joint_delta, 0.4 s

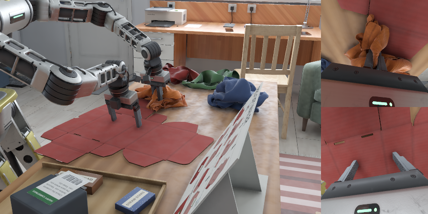R joints 61 11 -86 85 58 -72 14, 432 55 17, 13 23 -97, 87 -49 0, 100. L joints 83 33 -110 74 77 -68 -73, 543 245 34, 13 18 -97, -86 51 -2, 9. Torso joints 415. Base. Camera 579 -1167 534, -2 93 -35, 100 2 1

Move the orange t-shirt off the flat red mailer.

R500501501503499497500501 L499501503514493496513495 B500500500
